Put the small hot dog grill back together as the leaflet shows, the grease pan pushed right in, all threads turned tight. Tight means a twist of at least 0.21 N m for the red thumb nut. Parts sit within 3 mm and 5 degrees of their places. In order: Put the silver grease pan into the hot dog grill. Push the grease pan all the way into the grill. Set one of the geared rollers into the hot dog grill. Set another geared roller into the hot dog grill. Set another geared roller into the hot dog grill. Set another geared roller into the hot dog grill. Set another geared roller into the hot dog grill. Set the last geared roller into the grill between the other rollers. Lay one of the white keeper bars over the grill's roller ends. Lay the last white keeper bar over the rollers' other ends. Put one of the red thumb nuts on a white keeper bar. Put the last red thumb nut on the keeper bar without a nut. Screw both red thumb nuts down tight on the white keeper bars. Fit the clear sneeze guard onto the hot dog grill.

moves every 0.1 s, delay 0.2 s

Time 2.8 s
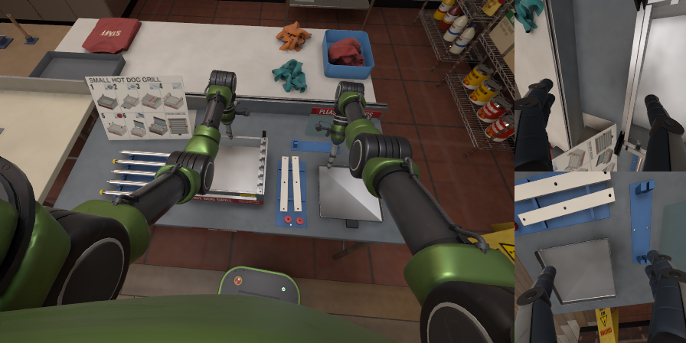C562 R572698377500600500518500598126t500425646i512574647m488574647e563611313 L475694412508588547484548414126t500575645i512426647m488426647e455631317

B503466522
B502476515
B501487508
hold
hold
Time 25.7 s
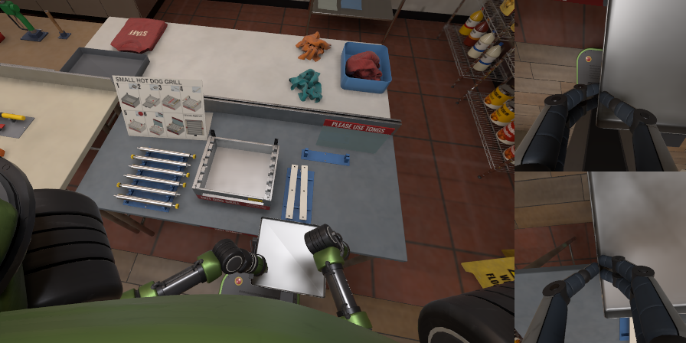C562 R563732281500600500401500517000t500492644i512506645m488506646e564650203 L496732271500600500598500483000t500506644i512492646m488492646e412645231

B506567499
B507566499
B507564499
B506561499
B505556499
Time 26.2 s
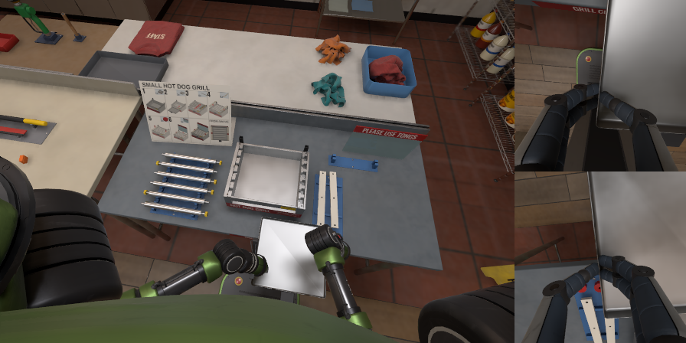C562 R564732281500600500401500517000t500491644i512506645m488506646e565650202 L496732271500600500598500483000t500506644i512492646m488492646e413645232

B505549499
B504540499
B503530500
B502520500
B501510500
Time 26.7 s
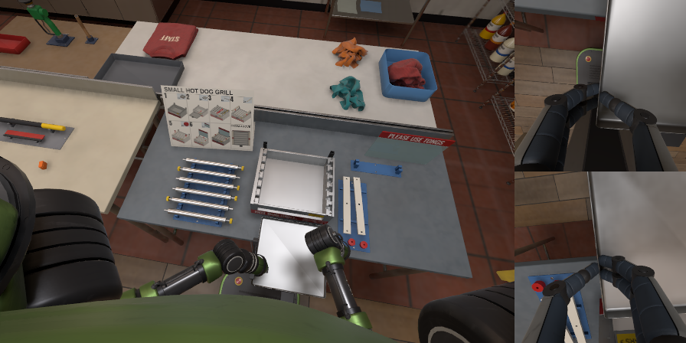C562 R565731281500600500401501517000t500491644i512506645m488506646e565650202 L497732270500600500598500483000t500506644i512492646m488492646e413645232

hold
hold
hold
hold
hold
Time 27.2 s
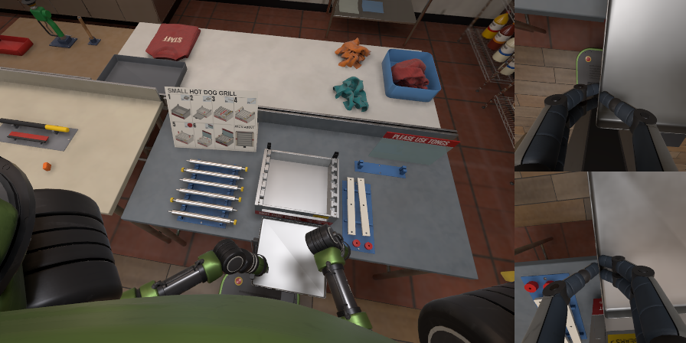C562 R564732281500600500401500517000t500491644i512506645m488506646e561650203 L496732270500600500598500483000t500506644i512492646m488492646e409646233

R498500505501500500500 L497501505501500500500
R498501510502500500500 L498502509502500500500
R499501515 L499503515
R501501519502500500500 L501503518502500500500
R503500522 L502502522
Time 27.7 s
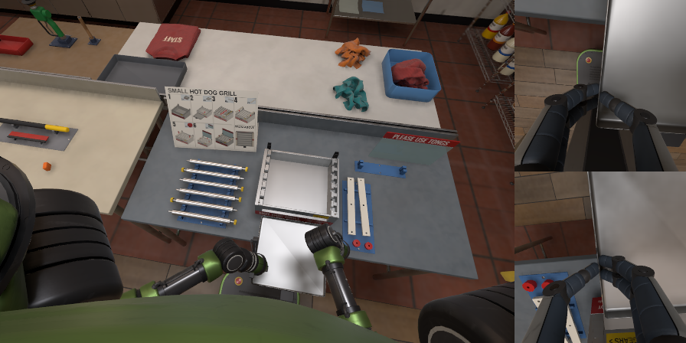C562 R564732282500600500401500517000t500492644i512506645m488506646e561650204 L496732271500600501598500482000t500506644i512492646m488492646e411646232

R503500524 L503501523
R504499526 L504500526
R504500527501500499500 L504499527
R505500531 L505500531
R505501534m500484491 L506500534
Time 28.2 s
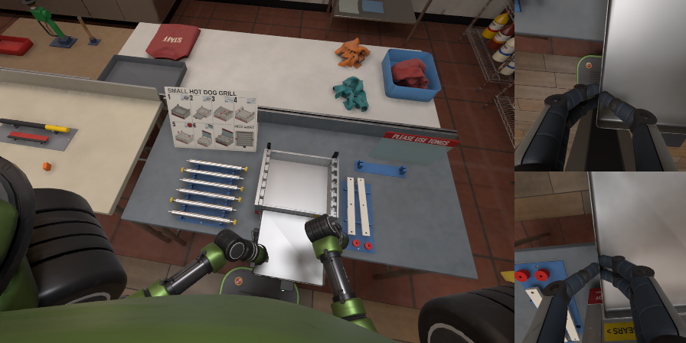C562 R564732291500600502401500517000t500492644i512506645m488506646e559652210 L497733281500600502598501482000t500507644i512492646m488492646e417648230

R506501534 L506501534
R505502532 L505502532
R505502527 L505502528
R504502523 L504502523
R502501515 L502501515
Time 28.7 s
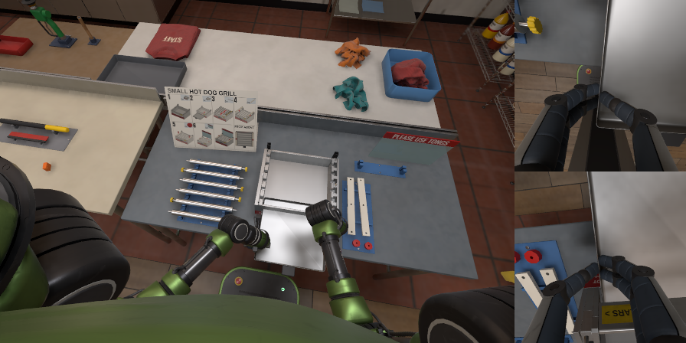C562 R567733303500600502401500517000t500492644i512506645m488506645e556655221 L499734293500600502598501482000t500507644i512492646m488492646e427651232

R501500508
L500500502
hold
hold
hold
